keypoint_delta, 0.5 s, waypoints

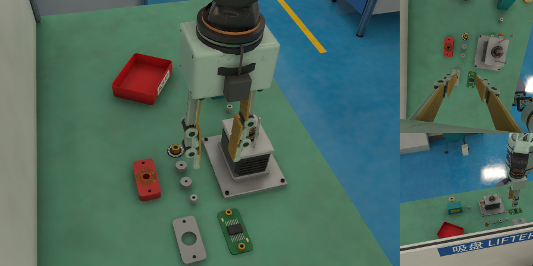R 46 534 461, -2 100 -1, 96 2 27, 61. Base. Camera 732, 3 73 68, 100 -3 0

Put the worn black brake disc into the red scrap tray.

R556456596503501501503498501 B500500500
